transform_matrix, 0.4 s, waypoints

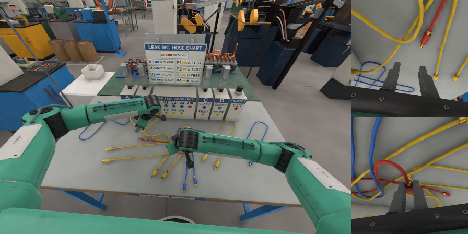R 496 40 879, 40 30 -87, -61 79 0, 14. L 590 248 901, 3 50 -87, -100 5 0, 35. Base. Camera 137 6 1461, 70 5 -71, 7 -100 0
right matrix: -0.688 -0.608 0.397 0.496 -0.529 0.794 0.300 0.040 -0.497 -0.003 -0.868 0.879; gripper: 0.014
left matrix: -0.048 -0.999 0.025 0.590 -0.864 0.055 0.500 0.248 -0.501 0.002 -0.866 0.901; gripper: 0.035
base: 0.000 0.000 0.000

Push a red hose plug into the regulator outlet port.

right matrix: -0.696 -0.598 0.398 0.495 -0.520 0.802 0.294 0.037 -0.495 -0.002 -0.869 0.878; gripper: 0.007
left matrix: -0.083 -0.996 0.043 0.590 -0.861 0.093 0.500 0.192 -0.502 0.004 -0.865 0.881
